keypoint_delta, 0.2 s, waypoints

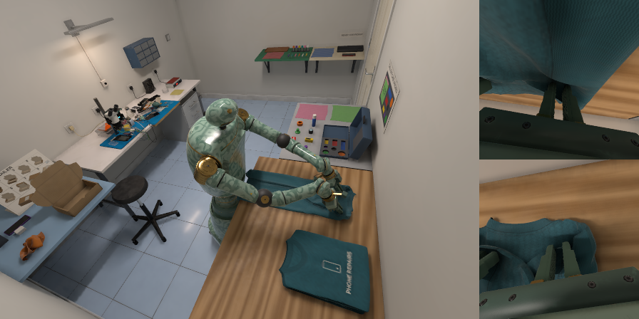R 395 1058 692, 54 83 -11, -23 1 -97, 14. L 439 1063 818, 49 83 -27, 49 0 87, 13. Base. Camera 1884, -9 67 74, 99 14 0

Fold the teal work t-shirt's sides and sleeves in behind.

R500502497499501499499501499 L500501500 B500500500
